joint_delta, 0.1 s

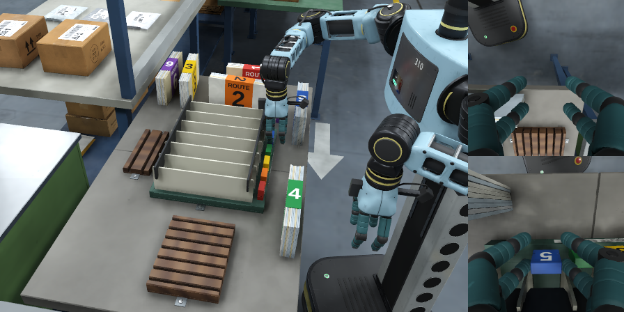R joints 62 52 -77 117 77 -91 -12, 386 -168 47, -10 3 -99, 26 96 1, 33, tips 19 -24 131, 19 25 131, -19 25 131, -19 -25 131. L joints 75 100 -67 138 -82 94 114, 309 343 182, 0 0 -100, 25 97 0, 43, tips 19 30 131, 19 -30 131, -19 -29 131, -19 30 132. Torso joints 736. Base. Camera 625 881 811, -8 -78 -62, -100 8 2

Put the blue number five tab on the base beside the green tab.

R497499498498495504500500t500500501i500500500m500492498r500507499 L500500500500500500500501t500500500i500499500m500500500r500500500 B500500500
